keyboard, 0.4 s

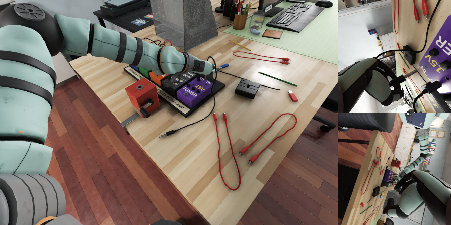R 476 212 42, 13 65 75, -99 0 17, 14, tips 14 21 90, 14 58 92, 5 37 62. L 107 345 493, 34 51 79, -92 -1 40, 2, tips 14 -28 90, 15 -48 92, 6 -38 53. Base. Head 28 38. Camera 482, -8 76 64, 99 11 0

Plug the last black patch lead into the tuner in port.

R> x1 L> f15 x2
